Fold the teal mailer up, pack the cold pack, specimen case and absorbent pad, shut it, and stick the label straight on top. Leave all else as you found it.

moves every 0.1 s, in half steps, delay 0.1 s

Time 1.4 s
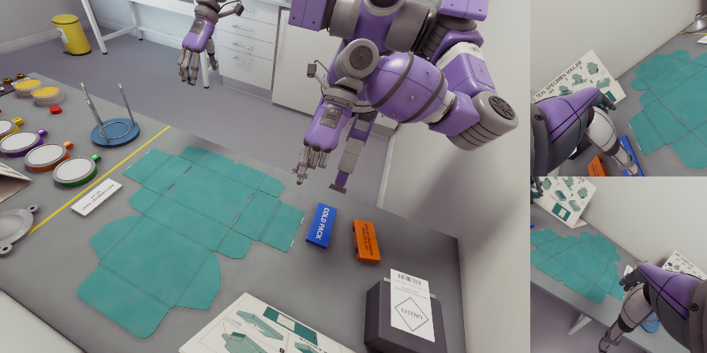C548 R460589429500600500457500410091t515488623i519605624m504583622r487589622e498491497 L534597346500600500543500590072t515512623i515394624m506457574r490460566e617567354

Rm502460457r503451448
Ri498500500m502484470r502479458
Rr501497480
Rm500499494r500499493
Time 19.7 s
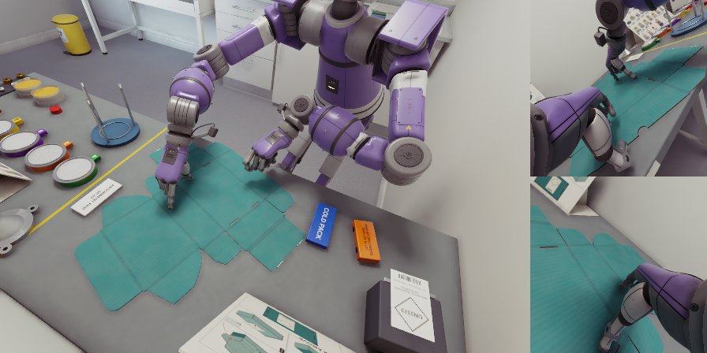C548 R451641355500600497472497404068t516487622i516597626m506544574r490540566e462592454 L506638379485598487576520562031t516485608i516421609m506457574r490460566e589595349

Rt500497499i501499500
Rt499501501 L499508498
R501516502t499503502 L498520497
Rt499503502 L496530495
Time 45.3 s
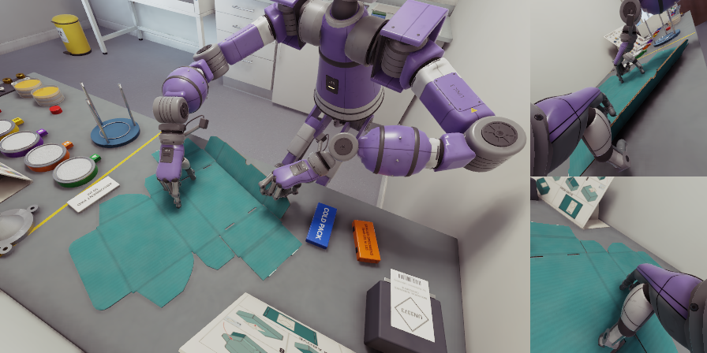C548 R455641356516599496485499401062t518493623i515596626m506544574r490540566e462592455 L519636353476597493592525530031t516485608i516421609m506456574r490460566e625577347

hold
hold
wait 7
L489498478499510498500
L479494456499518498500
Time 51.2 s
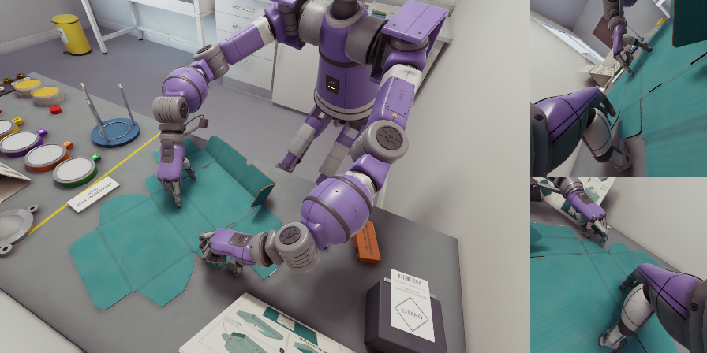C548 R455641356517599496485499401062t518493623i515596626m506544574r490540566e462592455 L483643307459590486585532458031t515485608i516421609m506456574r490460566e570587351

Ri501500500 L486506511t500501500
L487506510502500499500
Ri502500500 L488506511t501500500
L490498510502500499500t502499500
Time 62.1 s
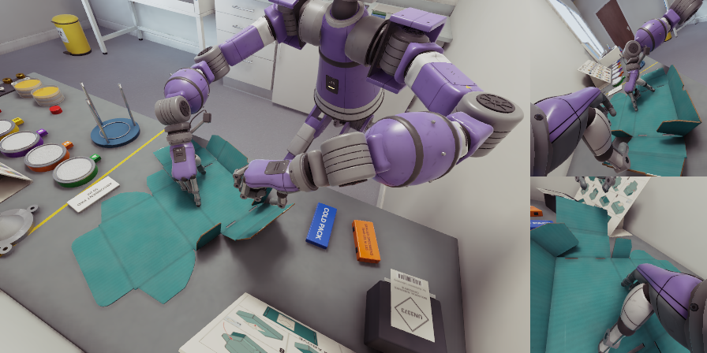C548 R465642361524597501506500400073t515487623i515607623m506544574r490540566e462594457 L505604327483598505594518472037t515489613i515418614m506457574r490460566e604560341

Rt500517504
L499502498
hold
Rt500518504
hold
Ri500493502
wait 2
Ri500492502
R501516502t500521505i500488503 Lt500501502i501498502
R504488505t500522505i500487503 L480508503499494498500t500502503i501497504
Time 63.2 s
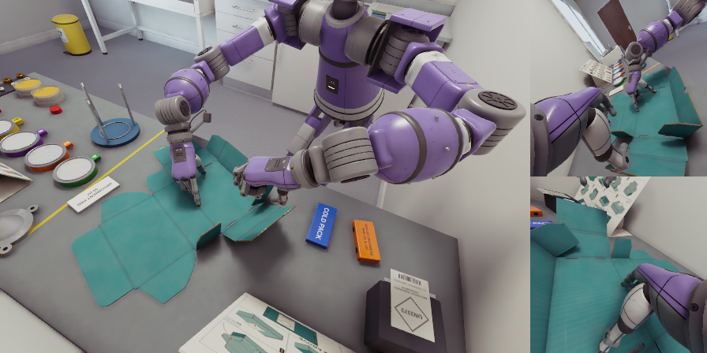C548 R465642361524597501506500400073t515487623i515606623m506544574r490540566e462594457 L505603327483598506594518472037t515489614i515417614m506457574r490460566e603560341

R504452512t499514504i499488504e481480522 L455516506499486496500i501499502
R508440527495504504500t500501500i500497501e473478545 L437522512500482493500t500504506i500496506
R510458547492510506500t500491498i500503499e473488568 L438520514500480493500t500503504i500499502
R516476558492512509500i500502499 L439520515499480496500t500503505i500495506
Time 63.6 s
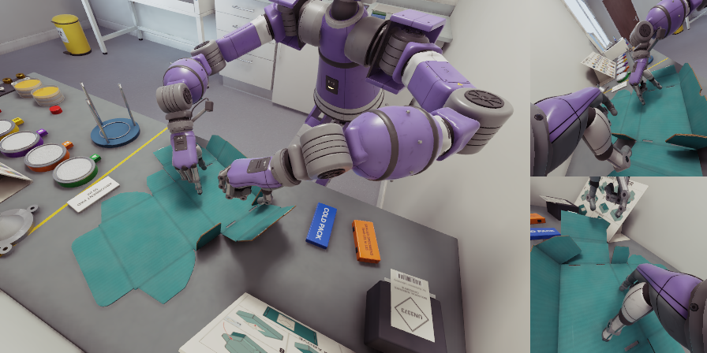C548 R466633366522598498503497400057t515498626i515596626m506544574r490540566e458591465 L494607328487599504598514483044t515494620i515412621m506457574r490460566e595558341

R517482560492514509500t500509501i500489501m500500498r500500498 L440520513499480496500t501502503i500499502
R517482560492514509500t500499499i500499500m500499500r500501500 L438522511499480496500t500504504i500495504
R517482560492512509500t500500499i500500499m500500501r500500501 L440522513499480496500t500501502i500500501
R517480560493512510500t500497498i500503498r500500501 L447526512499482496500t502505501i500495501
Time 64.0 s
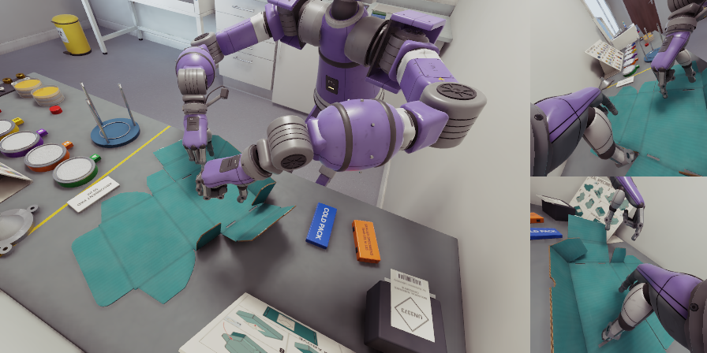C548 R469629378515598490494491401055t515498625i515593626m506543574r490540566e455591481 L482612331490599502599510497050t515498624i515408625m506457574r490460566e583557342

R517482560493512510500t500502499i500498499 L453532510499482496500t500501500i500501500e445490513
R517482560493512510500t500503499i500497499 L465542506498480494500t499506500i500495501e452492513
R516482558493512510500t500505499i500496497 L475548504498480494500t498502500i500499500
R517484560493512508500t500506496i500496495 L487558502501480494500t499506500i500494500
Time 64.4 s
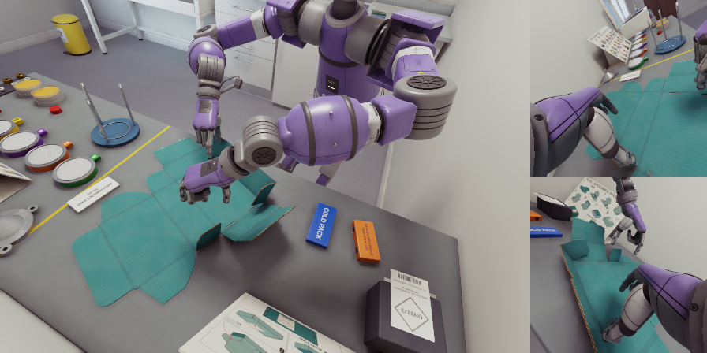C548 R472625389507599484487485402051t515501624i515590625m506544574r490540566e455589492 L475618332493600500599507509056t515502625i515405626m506457574r490460566e575556344

R517482560493514508500t500510499i500493499m500500499r500500499 L493560500501480494500t500503500i500497500
R516484558493514510500t500500501i500500499m500499500r501500500 L498564501501482494500t500507499i500493499
R515486556493512510500t500500497i500497492r501500500 L500566500499482496500t500502500i500498500e479514508
R509504543494510509500t500501493i500498492r500500501 L502562499499482496500t500506499i500495499e477512510
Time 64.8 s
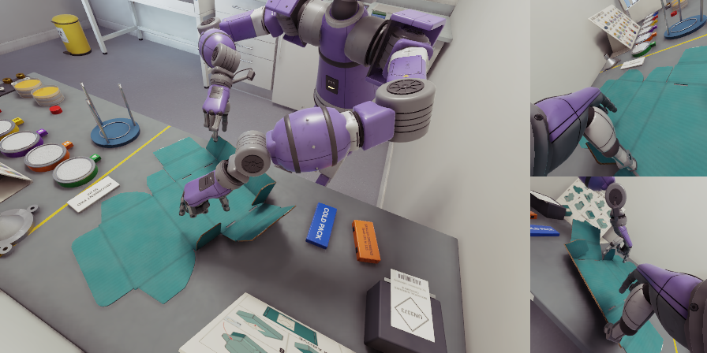C548 R475621402497597478478478405042t516506623i515584619m506543574r491540566e457586507 L474633333498600501597502524066t515508624i515398625m506457574r490460566e568560346

R502528526496506505500t500504491i500497493r499500500 L498556501499486496500
R490554507498504501500t499505491i500497493 L498550501500492497500i500497499
R481572492500502500500t500505492 L500544500499496498500
R476574481t500505499i500495499m500500499 L500528497
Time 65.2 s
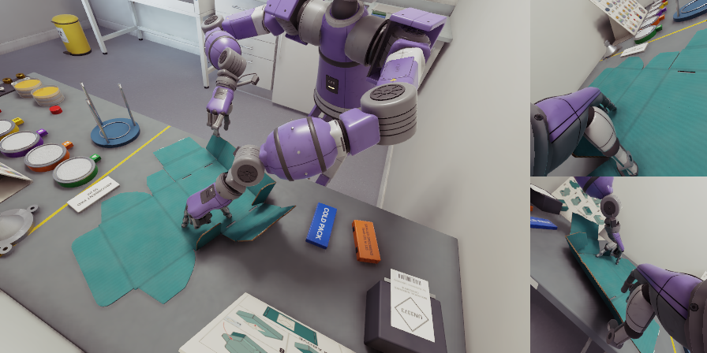C548 R474629405494597476475475406034t515512612i515580610m506543574r490540566e459587511 L474642333499600501595500530071t515512623i515396624m506457574r490460566e565563348

R474566475t500500499i500499500m500501500
R477544480t500503500i501496499m500501500 Lt501498501i500497499
R489518488t501510498i502490496m500500497r500500497
Rt501516497i502486495
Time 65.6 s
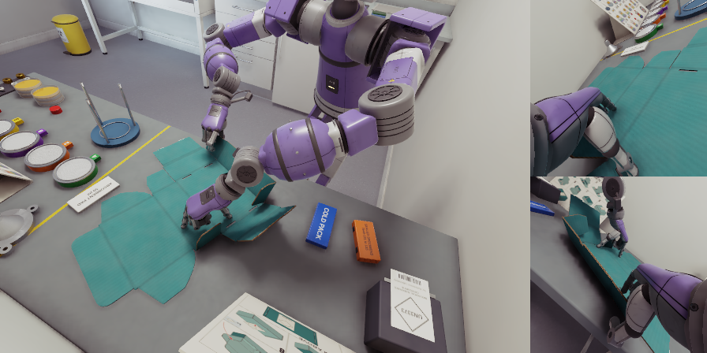C548 R470640401494597476475476406029t515516610i516576608m506544574r490540566e461593509 L473642333499600500595501531072t514514622i515397624m506457574r490460566e565564348

Rt500497498i499506501m500500501r500500501 Lt502497501i501496498
Ri498511503
Lt502497501i501495498
R498500497 L504520499t501496501i500494498
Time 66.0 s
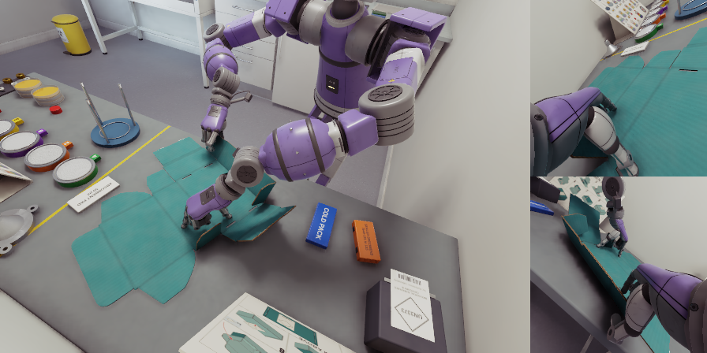C548 R470640401494597476475475406028t515517608i516577609m506544574r490540566e461593509 L473642333499600500595501531072t515514622i515397625m506457574r490460566e565564348

hold
Li500494498
R498502497 Lt502497502i500494498
hold
Lt502497501
R491494492500498500500
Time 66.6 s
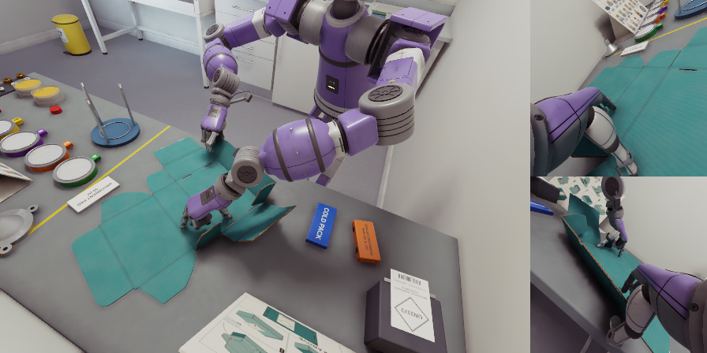C548 R470640401494597476475475406031t515515608i516579609m506544574r490540566e461593508 L473642333500600500595500531074t515513622i515392623m506457574r490460566e564564348

R470474477500490500500
R454460459500482500500e473464470 Lt502496501i500499500
R453462443500472500500 Li500501500
R465470434500466500500 Lt501498500
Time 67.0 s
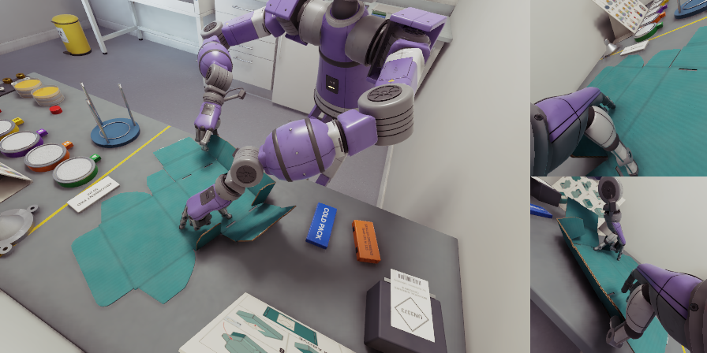C548 R464634396496597476483475405032t516515608i516579609m506544574r490540566e456588503 L473642333500600500595500531073t515512622i515391622m506457574r490460566e564564348

R483478430500462500500 Lt501501499i500501500
R505484436500462500500 Lt501504499
R527486442500460500500t500501499
R546488451500460500500 Li501500500
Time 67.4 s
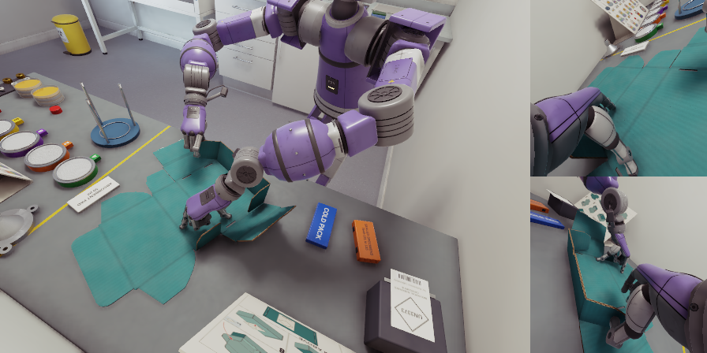C548 R462630382502597476509475403032t516514608i516579609m506544574r490540566e453586490 L473642333499600500595501531074t515514621i515394623m506457574r490460566e565564348

R562492463500460500500t500501499
R570500477500462500500
R578508491500462500500
R578518504500468500500
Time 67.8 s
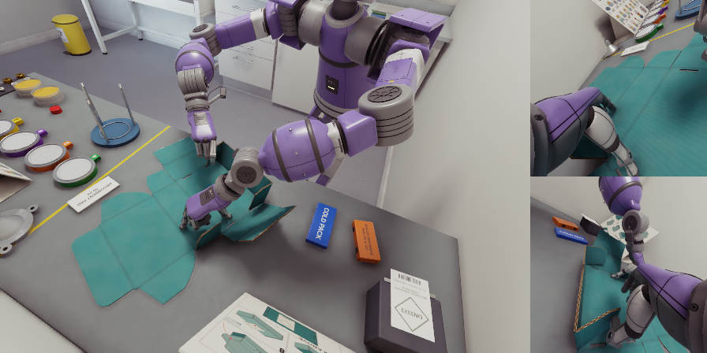C548 R475629376508597477535475410031t515515607i516579609m506544574r490540566e454587481 L473642332499600500595501531074t515515621i515394624m506457574r490460566e565564348

R572530513500476497500
R544526512502486499500 Lt501501499
R478500494500498500500
R424474485500506500500e492478499
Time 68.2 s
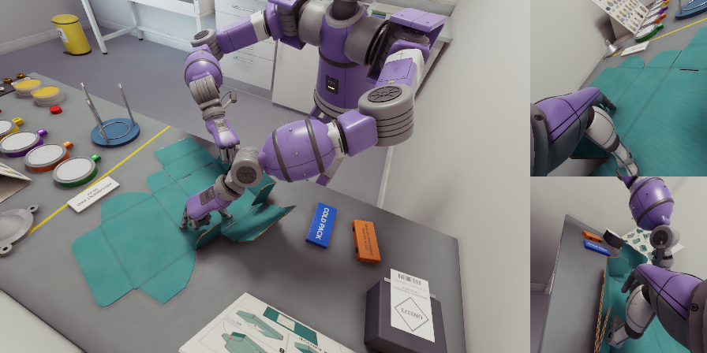C548 R487633378512597479548476416031t515515607i516579609m506544574r490540566e455590480 L473642332499600500595501531074t515515621i515394624m506457574r490460566e565564348

R400458497500512500500t500500501
R399456515500514500500
R399464525500516500500
R395474523500516500500 Lt500501500
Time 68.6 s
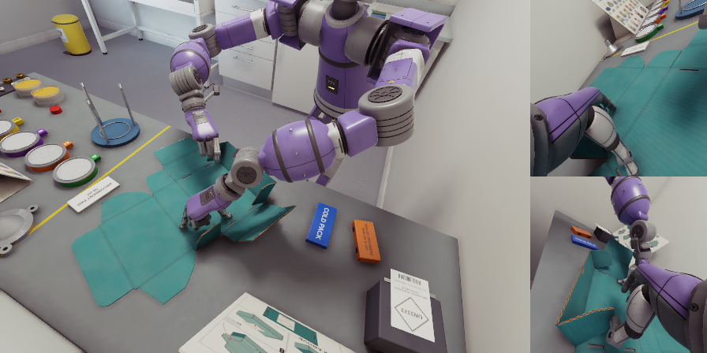C548 R467625378510597477541475412031t515515608i516579609m506544574r490540566e453585484 L473642332498600499595502531074t515514621i515394624m506457574r490460566e565564348

R392486513500516500500
R396502498498512501500
R402520479495508506500e502504466
R408536464494502509500
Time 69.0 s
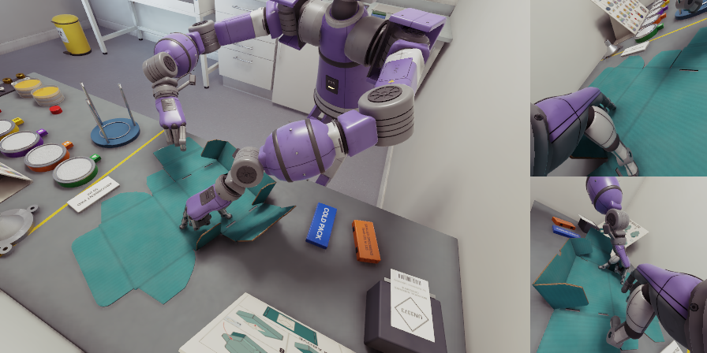C548 R448622381508597476533475409031t515515608i516579609m506544574r490540566e452584484 L473642332499600499595501531074t515514621i515394624m506457574r490460566e565564348

R417546455494500509500
R427554452496500508500 Li500500499
R447562455502502509500
R467556462506502508500
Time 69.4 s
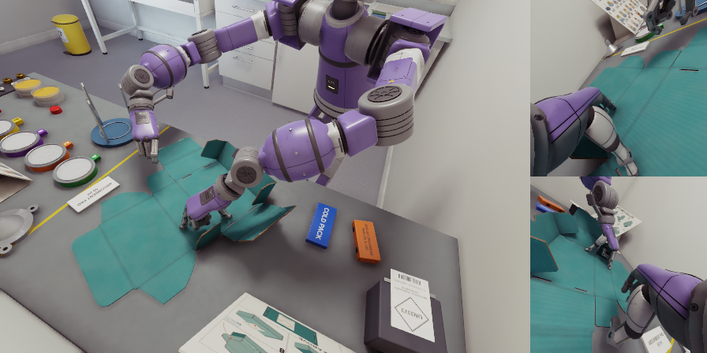C548 R430631373503596472534473410031t515515608i516579609m506544574r490540566e455587470 L473642332499600499595501531074t515515621i515394624m506457574r490460566e565564348

R486536478
hold
hold
hold
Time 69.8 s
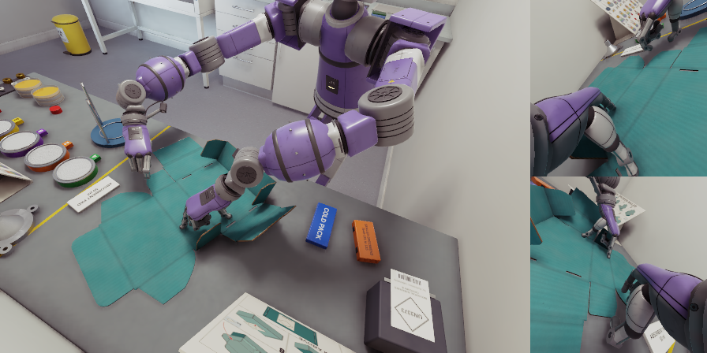C548 R426638368500597475534476409031t515515608i516579609m506544574r490540566e458588459 L473642332499600499595501531074t515515621i515395624m506457574r490460566e565564348

Li500499499
hold
R502502499 Li501498499
Li501497498
hold
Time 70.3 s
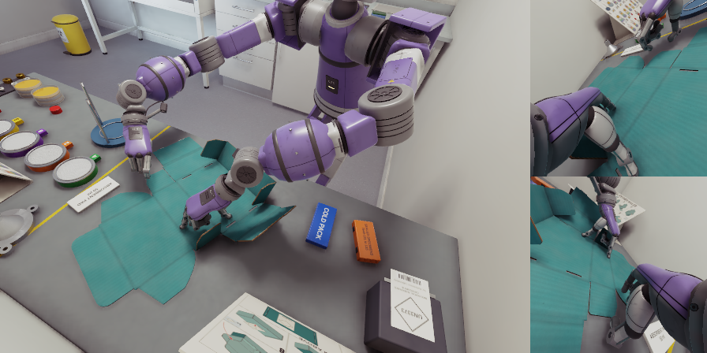C548 R426639368500597475534476409031t515515608i516579609m506544574r490540566e458588460 L473642332499600500595501531074t515515621i515394624m506457574r490460566e565564348

hold
R502522496498500501500 Li500497498
R505540494
R507536490498500501500 Li501496498
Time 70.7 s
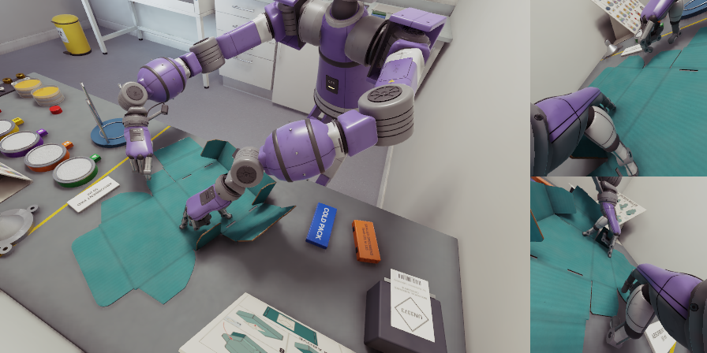C548 R427643368499597474534476409031t515515608i516579609m506544574r490540566e459590459 L473642332499600500595501531074t515514621i515394623m506457574r490460566e564564348

R508512487
R512506486t500499500 Li501496498
R512506486
R509506488502500499500
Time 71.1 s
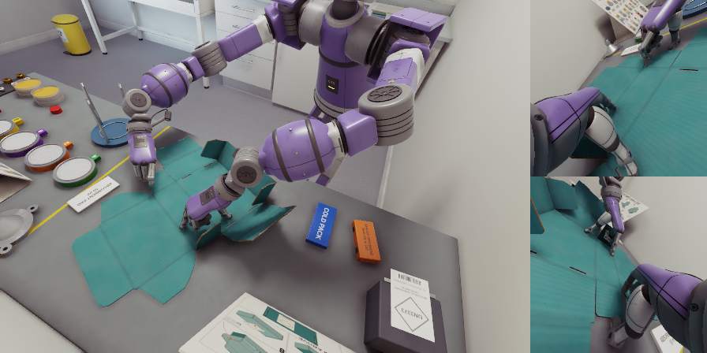C548 R428644366498596474534476409032t514514608i516579609m506544574r490540566e460591458 L473642333499600500595501531074t515514621i515393623m506457574r490460566e564564348

R507502490t502500500 Li501495497
R508492491t503501500
R508478491t503502500
R509464488
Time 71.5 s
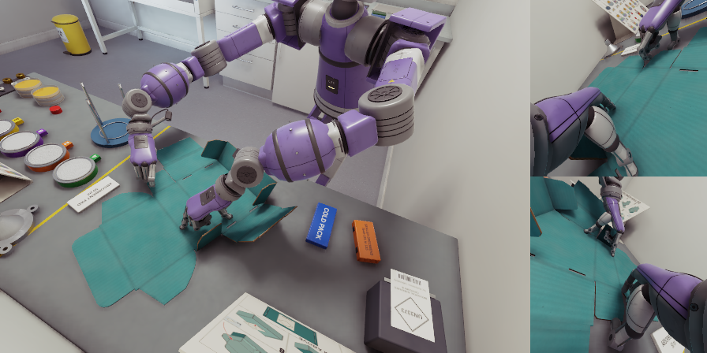C548 R429642365499597475534477409034t514513609i516579609m506544574r490540566e460590458 L473642332499600499595501531075t514515621i515394623m506457574r490460566e565564348

R512456483t503503499e488478504
R519456478 Lt503501499
R519460478t503504498 Lt503501500i502494497
R502482499t504504498 Li502494497
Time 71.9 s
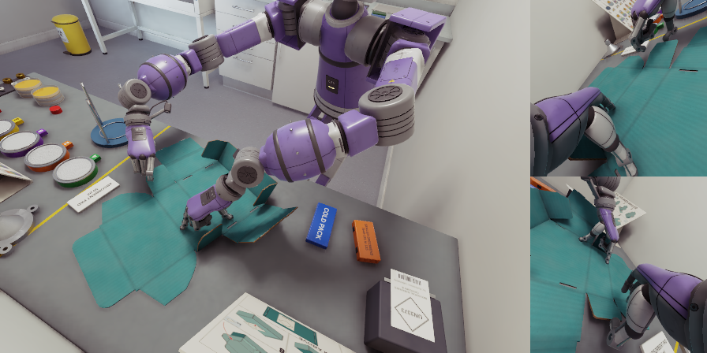C548 R431633363499597474534476409032t515514608i516579609m506544574r490540566e458586459 L473642332499600499595501531075t514515620i514393623m506457574r490460566e565564348

R477508522 Lt503501500
R465544534t501501500 Lt503501500i502494497
R472566526t498499501 Lt503501500
R494558505t498498501
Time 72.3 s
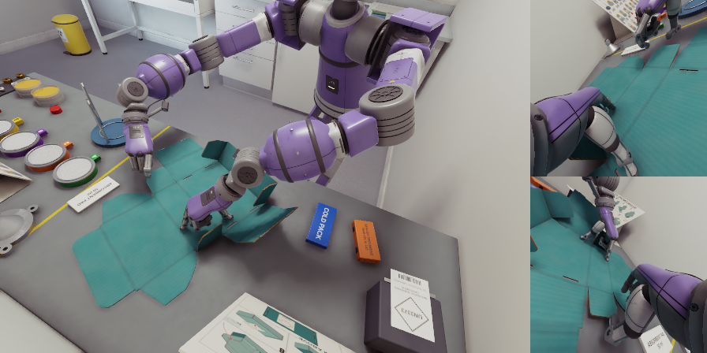C548 R427640368499597474534476409030t517516607i516579609m506544574r490540566e458589459 L474642332499600499595501531075t514515621i515393623m506457574r490460566e565564348

R509532488 Li503493497
R518508477t499499500 Lt504501500
R522502476
R522488473
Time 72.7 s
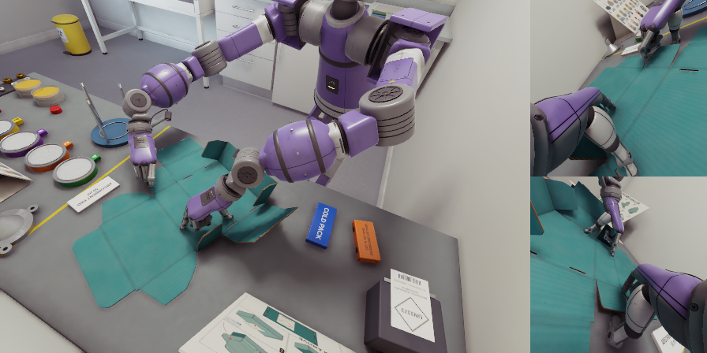C548 R430643364499597474534476409031t516515608i516579609m506544574r490540566e460591457 L474642332499600499595501531075t514515621i515393623m506457574r490460566e565564348

R521476474
R521464474e492480496
R524458475
R527460470499504498500
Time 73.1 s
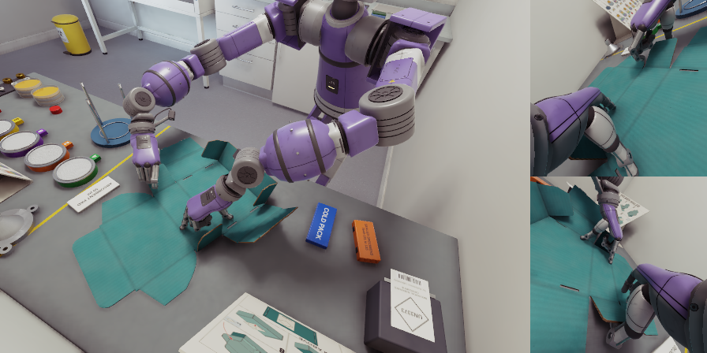C548 R435637359499597474534476409032t515514608i516579609m506544574r490540566e459587456 L474642332499600499595501531075t515515621i515393623m506457574r490460566e565564348

R530468463499510498500
R533482458499516498500
R532492456499518498500 Li502493496
R530508460499520498500
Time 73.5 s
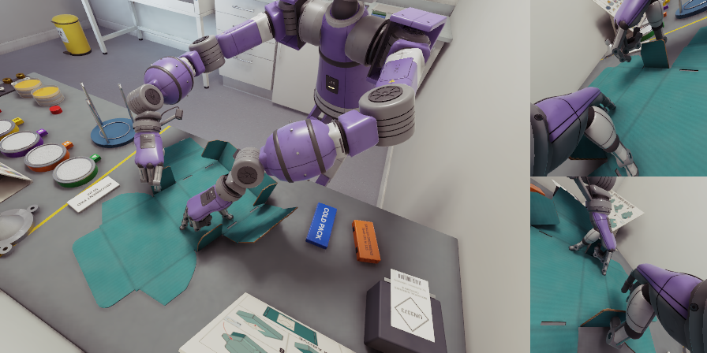C548 R441632352497596474525475406032t515514608i516579609m506544574r490540566e459586455 L474642332499600499595501531076t515515621i515393623m506457574r490460566e565564348

R528518461499522498500
R524528465499526498500t501501500
R517532472499526498500e506500488
R512536479499522498500e507504490
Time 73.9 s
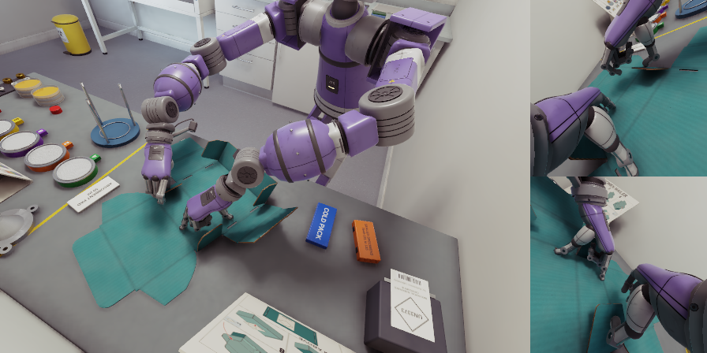C548 R446637345494596474508474404031t516515608i516579609m506544574r490540566e461587452 L474642332499600499595501531076t514515621i515392623m506457574r490460566e565564348

R504530489499514498500e505506494 Lt504501500
R485492516500496500500
R462448546501476502500 Li502494497
R445430571502464503500 Lt504501499i501495497
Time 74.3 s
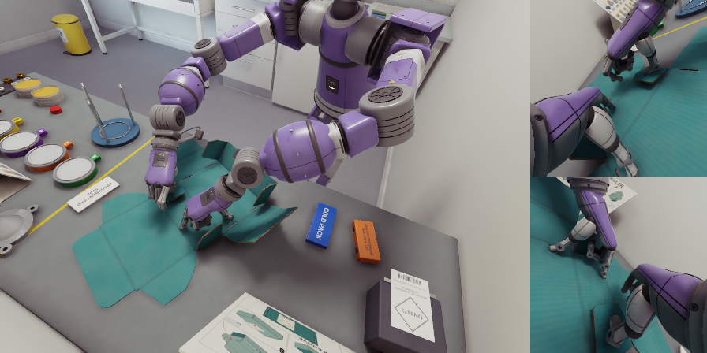C548 R443635348494596474510474404031t516515608i516579609m506544574r490540566e459585454 L474642332499600499595501531076t515515621i516392623m506457574r490460566e565564348

R449442583503462500500t500499500
R462458596503470498500
R477472607505478496500 L504512505502502499500t505501500
R489488616506484495500e477490597 L506496511504508499500
